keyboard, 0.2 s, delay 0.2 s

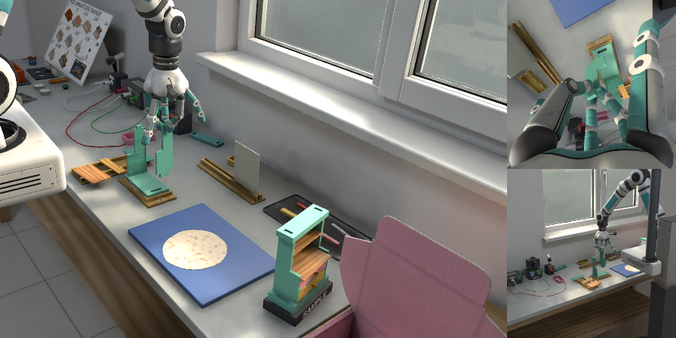R -179 498 1125, 0 100 1, -79 -1 61, 4, tips 0 -8 146, 97 -31 142, 7 9 146, -6 9 147, -92 -29 144. Base. Camera 1461, 3 47 88, 100 -7 0

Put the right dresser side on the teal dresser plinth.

> a2 f7 s4 e2 x4
